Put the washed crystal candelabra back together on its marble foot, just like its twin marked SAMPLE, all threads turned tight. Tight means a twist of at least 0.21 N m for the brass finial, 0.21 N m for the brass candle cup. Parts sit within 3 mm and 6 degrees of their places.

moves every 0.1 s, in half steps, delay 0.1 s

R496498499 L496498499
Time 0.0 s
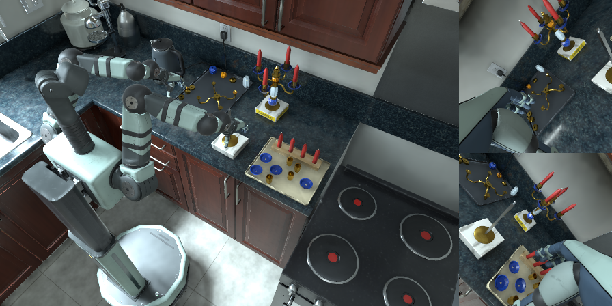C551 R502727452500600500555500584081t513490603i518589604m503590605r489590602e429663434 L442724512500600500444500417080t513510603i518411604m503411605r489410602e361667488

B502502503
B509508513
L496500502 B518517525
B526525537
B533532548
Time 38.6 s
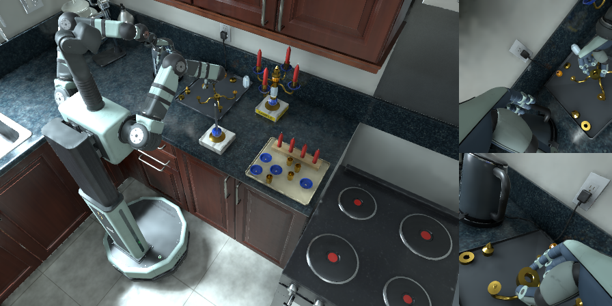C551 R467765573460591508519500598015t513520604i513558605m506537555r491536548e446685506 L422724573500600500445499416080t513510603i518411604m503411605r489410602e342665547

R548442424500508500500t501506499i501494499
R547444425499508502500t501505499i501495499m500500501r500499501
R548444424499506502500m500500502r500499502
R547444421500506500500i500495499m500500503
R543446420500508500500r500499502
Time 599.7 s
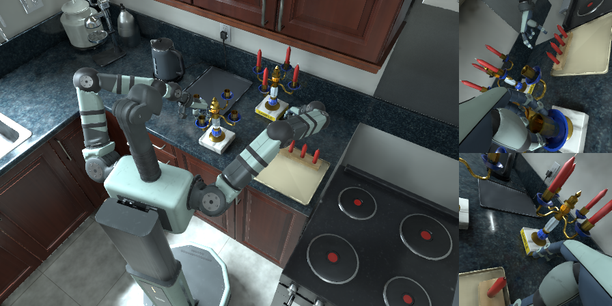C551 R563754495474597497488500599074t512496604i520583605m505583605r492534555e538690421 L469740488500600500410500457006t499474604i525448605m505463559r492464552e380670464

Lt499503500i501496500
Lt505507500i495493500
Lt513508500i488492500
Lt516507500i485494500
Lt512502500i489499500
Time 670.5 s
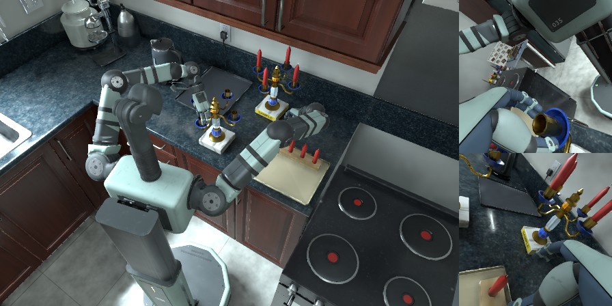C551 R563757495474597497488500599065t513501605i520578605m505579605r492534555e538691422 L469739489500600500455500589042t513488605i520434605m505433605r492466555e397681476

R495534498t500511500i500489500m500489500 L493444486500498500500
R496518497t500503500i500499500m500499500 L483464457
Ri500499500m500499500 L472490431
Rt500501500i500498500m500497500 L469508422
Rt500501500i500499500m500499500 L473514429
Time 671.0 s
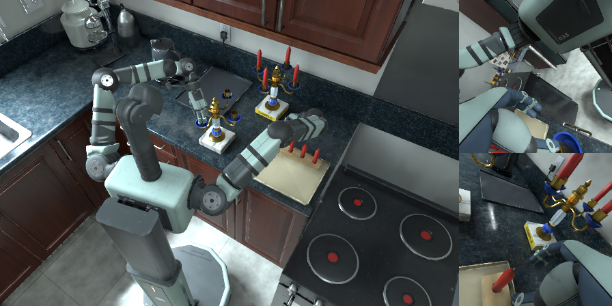C551 R562764495474597497488500599048t513509605i520570605m505570606r492534555e538693424 L466731479500600500454500589044t513489605i520432605m505433605r492466555e391676472

Rt500507500i500497500m500497500r500500499 L481512449
Rt500502500r500500501 L488508472
Rt500502500r499500500 L495504489
Rr500500501
R495498498 L496498497
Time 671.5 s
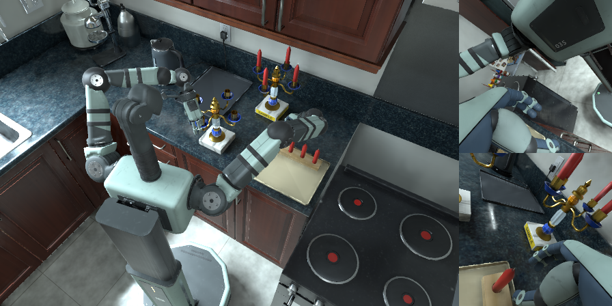C551 R562764495474597497488500599041t513513605i520566605m505566606r491534556e539693424 L462733470500600500454500589044t513489605i520432605m505433605r492466555e385673469

hold
hold
R493508499
R488520504
R481532507
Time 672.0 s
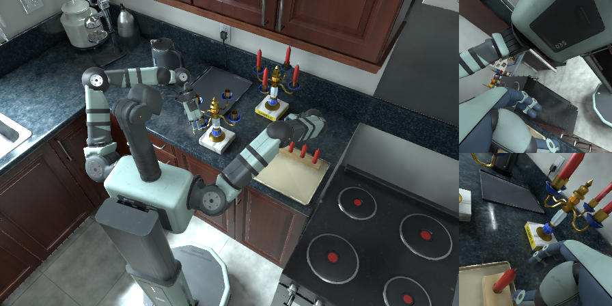C551 R562765495474597497488500599040t513513605i520566605m505566606r492534556e538693424 L462733470500600500454500589044t513489605i520432605m505433605r492466555e385673469

R476540510
R477542507
R481540503
R486534498
R487530497
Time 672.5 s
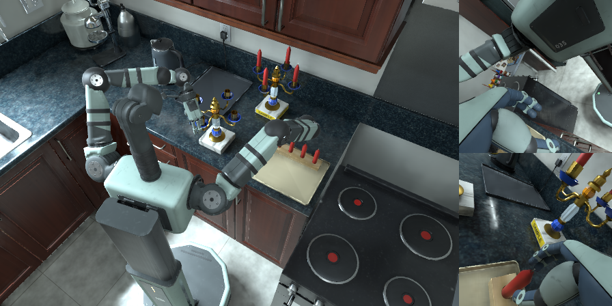C551 R557776497474597497488500599040t513513605i520566605m505566606r492534556e537696428 L462733470500600500454500589044t513489605i520432605m505433605r492466555e385673469

R492520497
R493512499
hold
R496500497
hold
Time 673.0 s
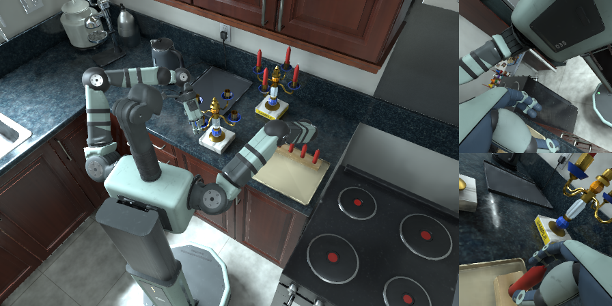C551 R556780497474597497488500599040t513513605i520566605m505566606r492534556e537698430 L462733470500600500454500589044t513489605i520432605m505433605r492466555e385673469

hold
Rt500501500i500498500m500498500
R499496498t500505500i500495500m500495500
Ri500495500m500494500
Rt500505500i500495500m500494500
R497498499t500504500i500494500m500494500
Rt500504500i500494500m500494500
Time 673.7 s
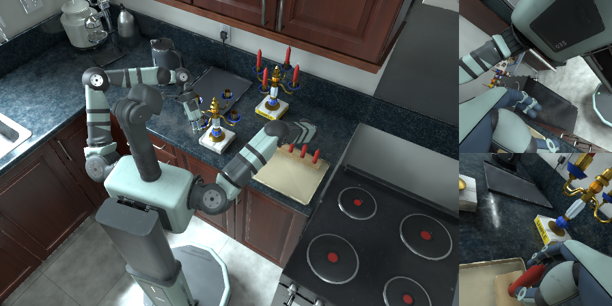C551 R556780497474597497488500599029t513518605i520560605m505559606r492534556e537698430 L462733470500600500454500589044t513489605i520432605m505433605r492466555e385673469

Rt500504500i500494500m500494500
Rt500505500i500494500m500494500
Rt500505500i500494500m500494500
Rt500505500i500494500m500494500
Rt500500499m500499499
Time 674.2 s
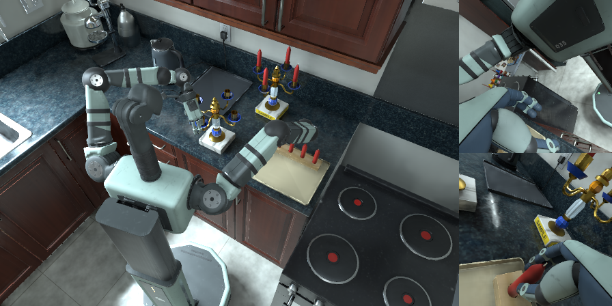C551 R556780497474597497488500599016t513523605i520551606m505551606r492534556e537698430 L462733470500600500454500589044t513489605i520432605m505433605r492466555e385673469

Rt500507498i499497499m500497498r500500499
Rt501514496i499496498m500495497r500500497
Rt501516496i499495498m500494498
R496490497t501512497i499496498m500495498r500500497
R496480497i499495498r500500498
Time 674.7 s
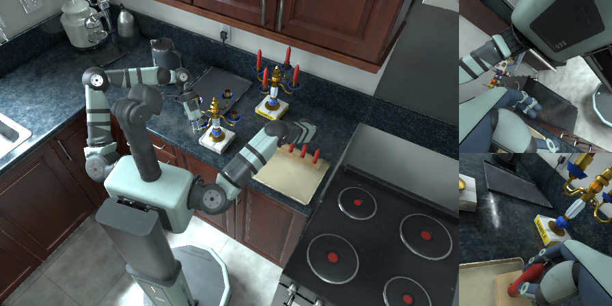C551 R556780497474597497488500599013t513525604i520550606m505551606r492534553e537698430 L462733470500600500454500589044t513489605i520432605m505433605r492466555e385673469

R496466497t501510497r500500498
R496454500r500500498
R488436504500502500500
R476424510r500500498
R453424522500504500500
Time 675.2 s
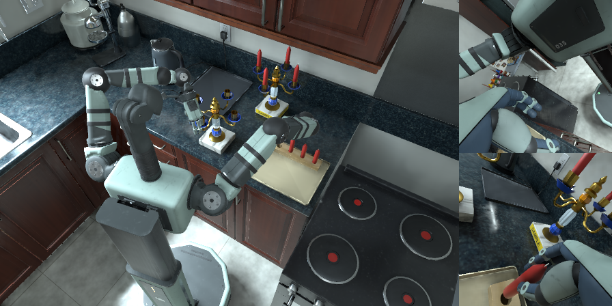C551 R555768497474597497489500599013t513524604i520550605m505551606r492534550e535693428 L462733470500600500454500589044t513489605i520432605m505433605r492466555e385673469

R432428535500506500500r500501498
R423430539500506500500
R422430540500506500500
R423430539500506500500r500501499
R423430539500506500500
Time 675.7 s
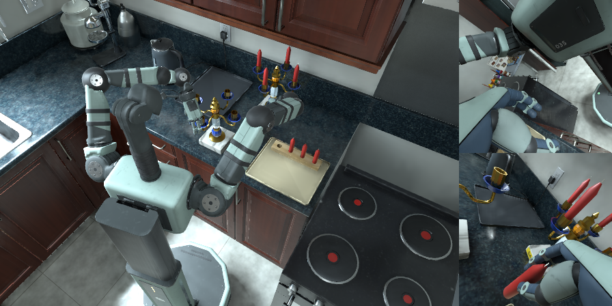C551 R538750507474597498494500600013t513524604i520550605m505551606r492535548e522680428 L462733470500600500454500589044t513489605i520432605m505433605r492466555e385673469

R425430538500506500500
R425432538500506500500
R423432539500506500500
R423432539500506500500
R425430538502506499500
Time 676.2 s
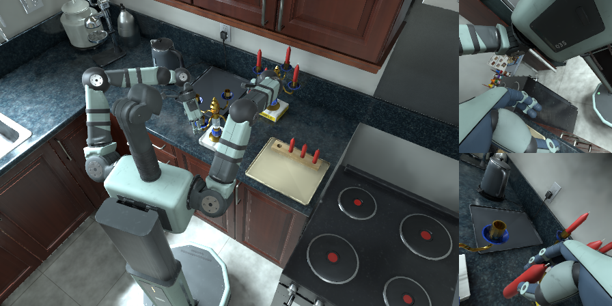C551 R518732518474597499500501600013t513524604i520550605m505551606r492536547e509673428 L462733470500600500454500589044t513489605i520432605m505433605r492466555e385673469

R424430536502506499500
R424432536500506500500
R429438536501506502500
R445470528
R465504516500502500500
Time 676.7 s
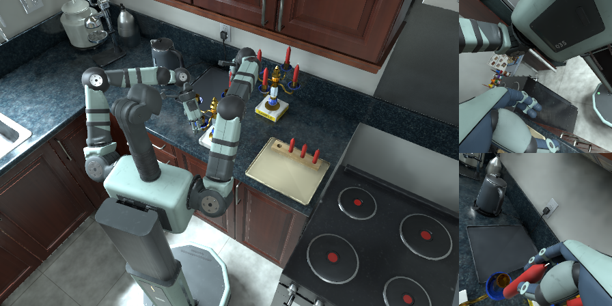C551 R499715528474597501505500600013t513524604i520550605m505551606r492536547e500673431 L462733470500600500454500589044t513489605i520432605m505433605r492466555e385673469

R483512506
hold
hold
hold
hold
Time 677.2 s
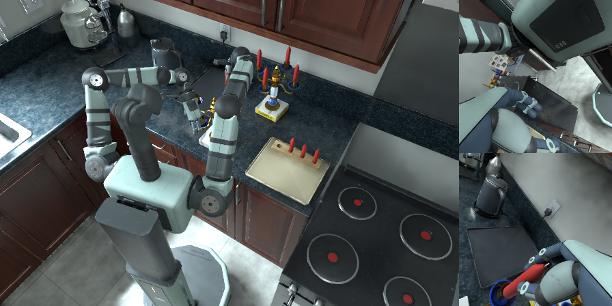C551 R496717530474597501505501600013t513524604i520550605m505551606r492536547e498674433 L462733470500600500454500589044t513489605i520432605m505433605r492466555e385673469

hold
hold
R503500496
hold
R500498496
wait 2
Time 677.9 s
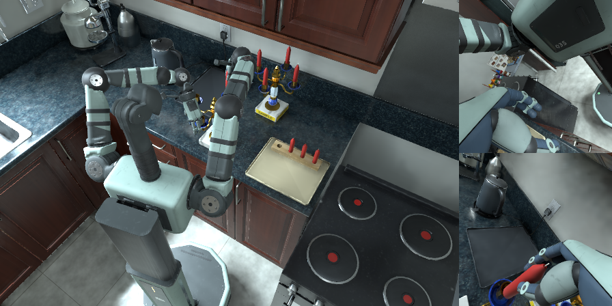C551 R497717530474597501505500600013t513524604i520550605m505551606r492536547e498674433 L462733470500600500454500589044t513489605i520432605m505433605r492466555e385673469

R496500497
R496504500503500496500
R495506503
R493506504502500495500
R493506504504500494500
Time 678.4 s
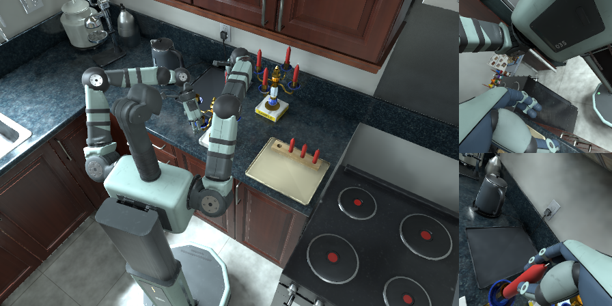C551 R496718531476597502505499600013t513524604i520550605m505551606r492536547e497673433 L462733470500600500454500589044t513489605i520432605m505433605r492466555e385673469

R494506501
R496506500503500496500
R497506499
R499508498
R500508496
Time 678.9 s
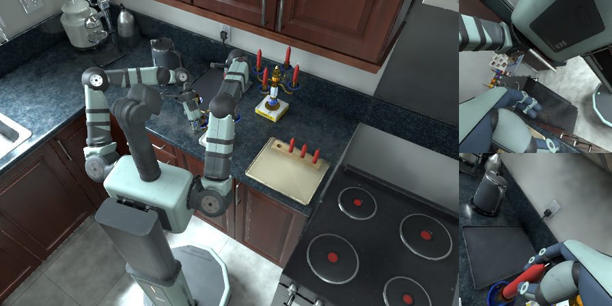C551 R495720532479598504505497600013t513524604i520550605m505551606r492536547e494673434 L462733470500600500454500589044t513489605i520432605m505433605r492466555e385673469

R500508496
R498508496
R499510498
R499510498
R499508498
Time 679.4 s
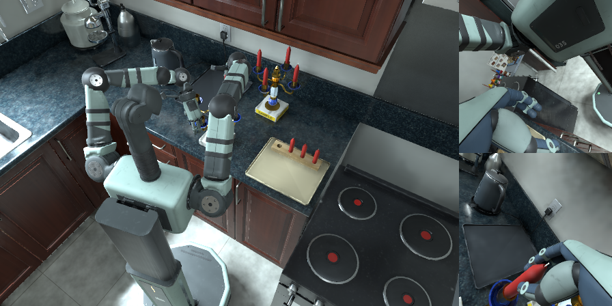C551 R495723532479598504505497600013t513524604i520550605m505551606r492536547e494673434 L462733470500600500454500589044t513489605i520432605m505433605r492466555e385673469

R498508496
R498508496
R500508496
R500508496
R499508498
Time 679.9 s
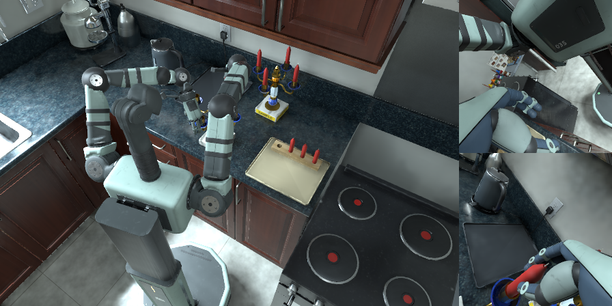C551 R495726532479598504505497600013t513524604i520550605m505551606r492536547e493674434 L462733470500600500454500589044t513489605i520432605m505433605r492466555e385673469

R499508498
R498510496
R498498496t501512497m499494497
hold
hold
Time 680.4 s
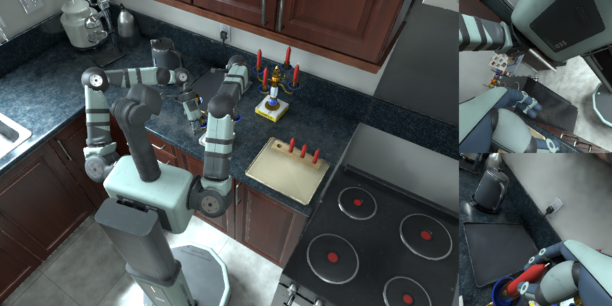C551 R495726532479598504505497600013t513524604i520550605m505550605r492536547e493674434 L462733470500600500454500589044t513489605i520432605m505433605r492466555e385673469

Ri499494498
hold
hold
Rt500506499i499497499m500497499
Rt500499500i499500500m500499500
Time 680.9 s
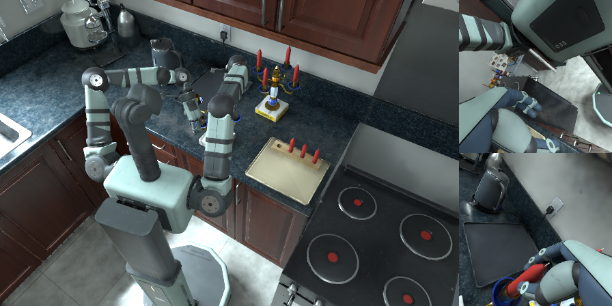C551 R495726532479598504505497600014t514524605i520550605m505550605r492536547e493674434 L462733470500600500454500589044t513489605i520432605m505433605r492466555e385673469

Ri500501500m500501500
Ri500501500
Rt500500499i500501500m500501500
Rt500499500i500501500m500502500
Rt500495500i500506500m500506500
Rt500492500i500510500m500511500r500499504
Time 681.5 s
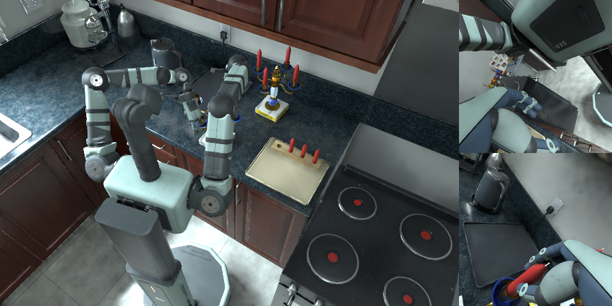C551 R495726532479598504505497600018t513522604i520552605m505553605r492536547e493674434 L462733470500600500454500589044t513489605i520432605m505433605r492466555e385673469

Rt499490500i500512500m500512500
Rt499494500r500499505
Rm501504500r500499504
Rr500499504
hold
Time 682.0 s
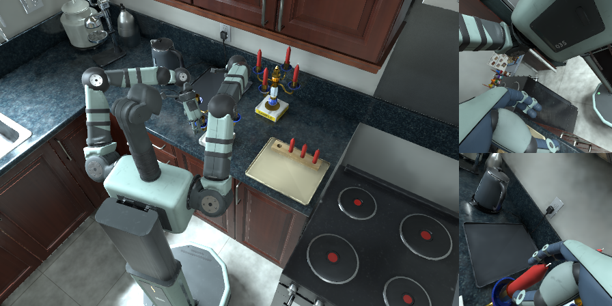C551 R495726532479598504505497600040t513513604i520565605m505566605r492534554e493674434 L462733470500600500454500589044t513489605i520432605m505433605r492466555e385673469

hold
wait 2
R501492497
R504482495
R506466495
R511448495
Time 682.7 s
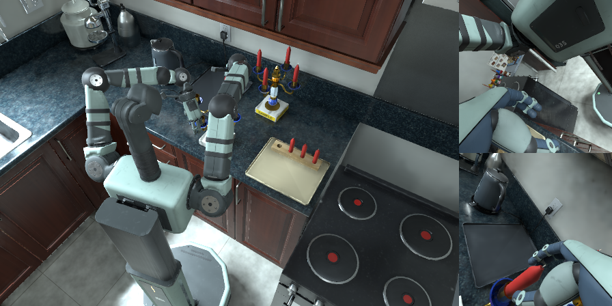C551 R495724532479598504505497600041t513512604i520565605m505566605r492534555e494674434 L462733470500600500454500589044t513489605i520432605m505433605r492466555e385673469

R512434494
R512426494
R522446486
R543490474498496501500
R563528461498492501500
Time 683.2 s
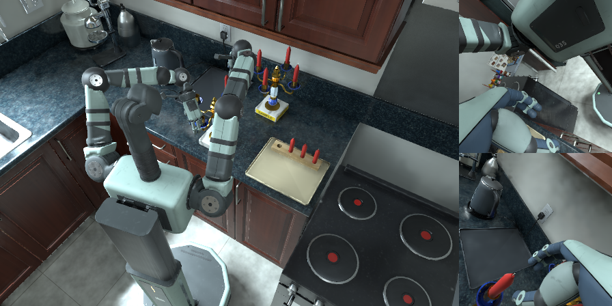C551 R500709530479598504505497600041t513512604i520565605m505566605r492534555e498673432 L462733470500600500454500589044t513489605i520432605m505433605r492466555e385673469

R576548452499490503500
R580558450499488503500
R580562450498488501500
R576560452500490500500
R578560451498490501500
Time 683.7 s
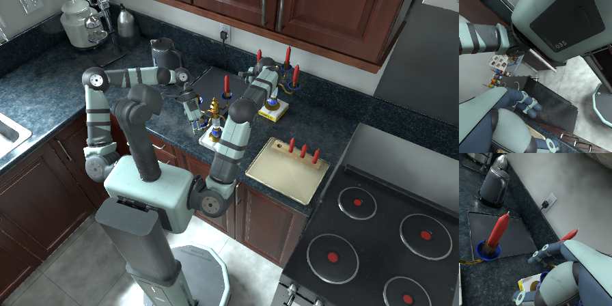C551 R521723518478597500495498600041t513512604i520565605m505566605r492534555e509672427 L462733470500600500454500589044t513489605i520432605m505433605r492466555e385673469

R577560449498490501500
R578560451498490501500
R576558452499490503500
R578560451499488503500
R576560452498488501500
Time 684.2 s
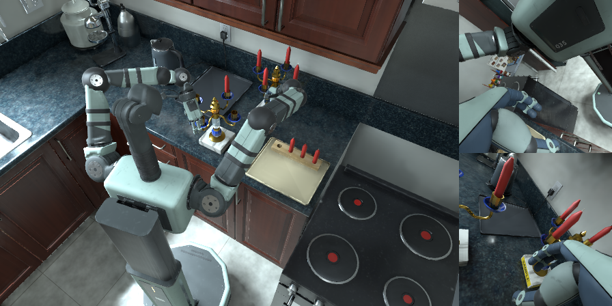C551 R542739506476597498486499599041t513512604i520565605m505566605r492534555e523678424 L462733470500600500454500589044t513489605i520432605m505433605r492466555e385673469

R576560450498490501500
R576558450498490501500
R576558452500490500500
R573556454500490500500
R568552456498492501500
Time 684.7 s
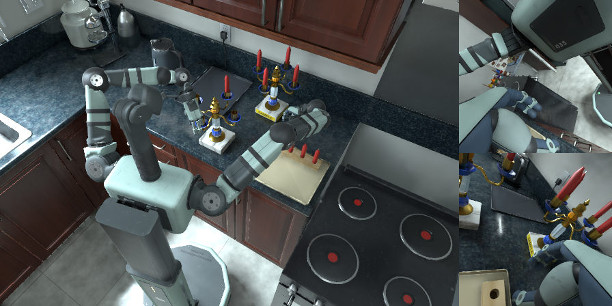C551 R563755493475597494476500597041t513512604i520565605m505566605r492534555e540692421 L462733470500600500454500589044t513489605i520432605m505433605r492466555e385673469

R553542464498494501500
R535528476500494500500
R515512486
R503504492
hold
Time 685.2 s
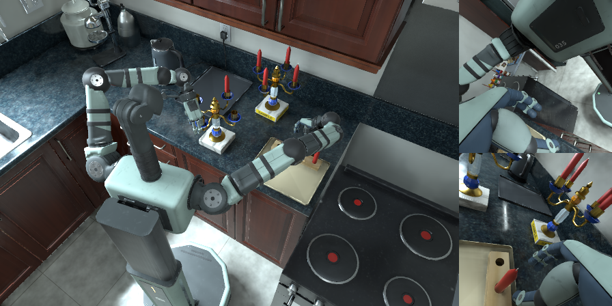C551 R574764487475597493471500596041t513512604i520565605m505566605r492534555e550707417 L462733470500600500454500589044t513489605i520432605m505433605r492466555e385673469

hold
hold
hold
hold
R493496499
hold
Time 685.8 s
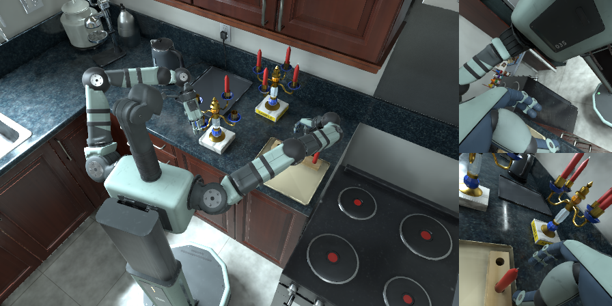C551 R574764486475597493471500596041t513512604i520565605m505566605r492534555e550707417 L462733470500600500454500589044t513489605i520432605m505433605r492466555e385673469

hold
hold
R495498498
R495500498
R491508500
R487518502
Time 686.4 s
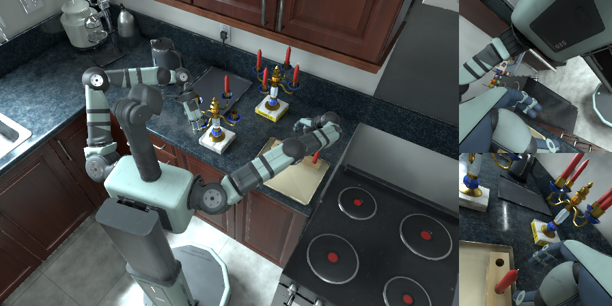C551 R574764487475597493472500596041t513512604i520565605m505566605r492534555e549707417 L462733470500600500454500589044t513489605i520432605m505433605r492466555e385673469

R483532506
R480542510
R481544507
R483538502
R486534498
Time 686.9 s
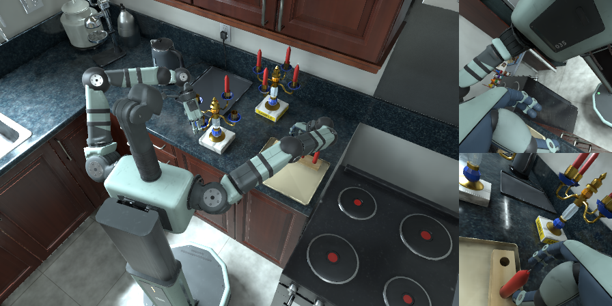C551 R570774489475597492471500596041t513512604i520565605m505566605r492534555e548709420 L462733470500600500454500589044t513489605i520432605m505433605r492466555e385673469

R487528496
R489520497
R492512497
hold
hold
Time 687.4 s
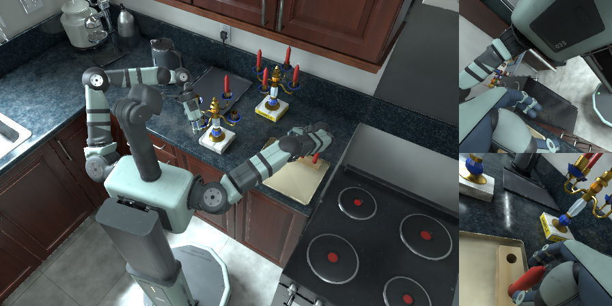C551 R569780489475597493471500596041t513512604i520565605m505566605r492534555e548710422 L462733470500600500454500589044t513489605i520432605m505433605r492466555e385673469

R496498497
hold
Rt500502500i500498500m500498500
Rt500506500i500495500m500495500
R499496498i500495500m500495500
Rt500505500i500494500m500495500
R496498497t500504500i500494500m500495500
Rt500504500i500494500m500495500
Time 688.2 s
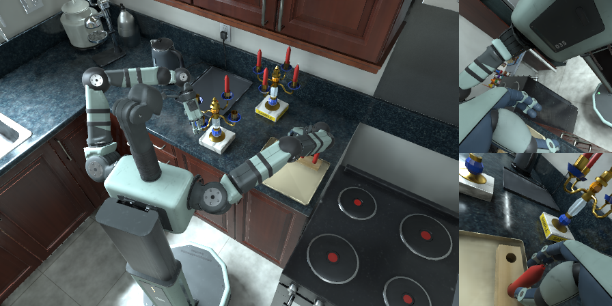C551 R569780489475597493471500596030t513518605i520560605m505560605r492534555e548710422 L462733470500600500454500589044t513489605i520432605m505433605r492466555e385673469

Rt500504500i500494500m500495500
Rt500504500i499494500m500495500
Rt500505500i499494500m500495500
Rt500505500i500494500m500495500
Rt500500499i500499500m500494500
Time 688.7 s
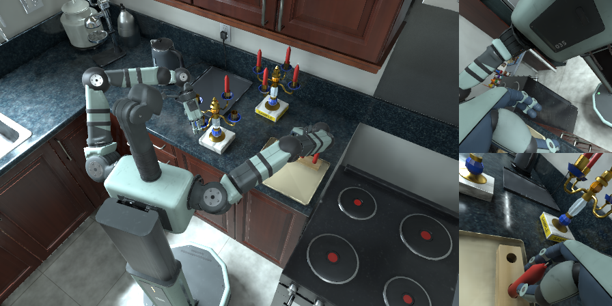C551 R569780489475597493471500596016t513523605i520551606m505553605r492534555e548710422 L462733470500600500454500589044t513489605i520432605m505433605r492466555e385673469

Rt500505499i500497499m500498499
Rt501512497i499495498m500497498r500500498
Rt501513497
R496496497m499496498r500500497
R496490497i499494498
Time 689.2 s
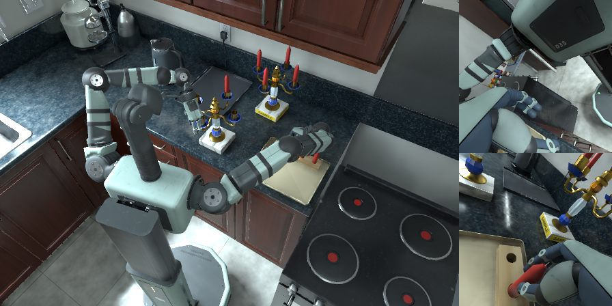C551 R569780489475597493471500596014t513524605i520549606m506551606r492534554e548710422 L462733470500600500454500589044t513489605i520432605m505433605r492466555e385673469

R496480497r500500498
R496468497m500495498r500500498
R495454498t501511497i498494498r500500498
R487436500500498500500r500500498
R471426501500496500500t501512497r500500498
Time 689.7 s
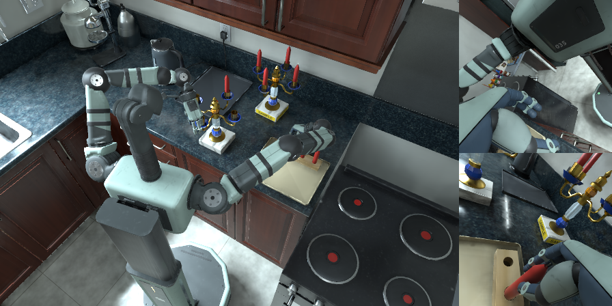C551 R569774489475597493472500596013t513525604i520549606m505551605r492534551e547707421 L462733470500600500454500589044t513489605i520432605m505433605r492466555e385673469

R448424504500494500500m500494497r500501498
R425426507500490500500
R415428510500488500500t501512496r500501499
R413430511500488500500t502514496i499493497r500501499
R414430508500486500500
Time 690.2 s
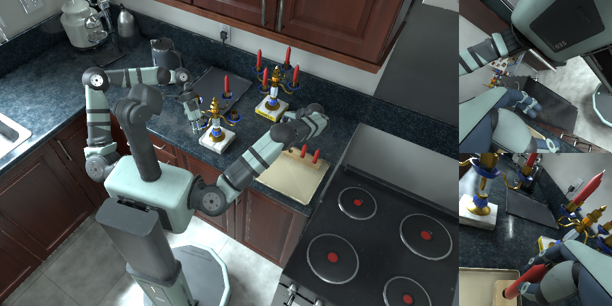C551 R555755491476597491465500594013t513525604i520549606m505551605r492535548e539690421 L462733470500600500454500589044t513489605i520432605m505433605r492466555e385673469

R414430508498486501500m500493497
R414430508498488501500r499501499
R415430510500488500500
R415430510500488500500
R412430509500488500500e466476504
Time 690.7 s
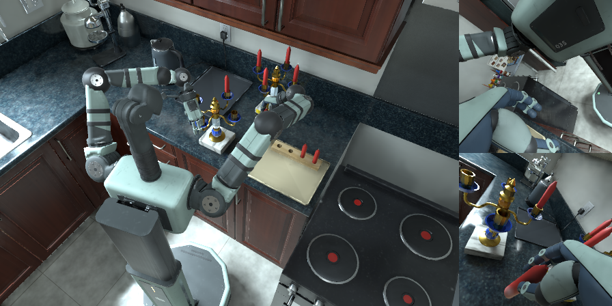C551 R533737493477597488454501589012t513525604i520549605m505551605r491536547e527677420 L462733470500600500454500589044t513489605i520432605m505433605r492466555e385673469

R414430508501488502500e469480505
R415430510501488502500e475486504
R417430509500488500500
R420438507500488500500
R437468505500490500500
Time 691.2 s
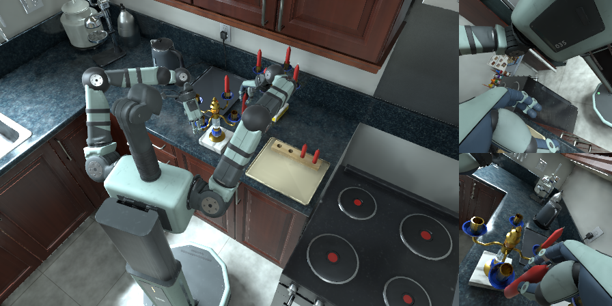C551 R511719496478597485445500583012t513525604i520549605m505551605r491536547e518671419 L462733470500600500454500589044t513489605i520432605m505433605r492466555e385673469

R461502502500494500500
R480512501
hold
hold
hold
